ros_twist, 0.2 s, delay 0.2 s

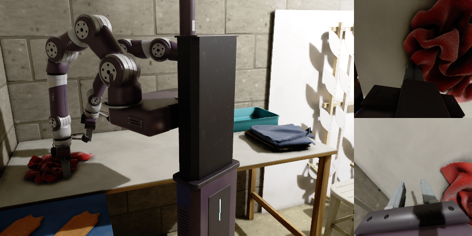R 564 58 873, 37 1 -93, -76 57 -30, 40. L 354 280 817, 0 0 -100, 91 -42 0, 5. Base. Camera -736 730 1342, 68 -68 -27, -71 -71 -2

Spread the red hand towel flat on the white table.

right_twist: {linear: {x: -0.109, y: 0.073, z: 0.012}, angular: {x: 0.09, y: 0.65, z: 0.13}}
right_gripper: {position: 0.040}
left_twist: {linear: {x: 0.000, y: 0.000, z: 0.000}, angular: {x: 0.00, y: 0.00, z: 0.00}}
left_gripper: {position: 0.007}
cmd_vel: {linear: {x: 0.000, y: 0.000}, angular: {z: 0.00}}
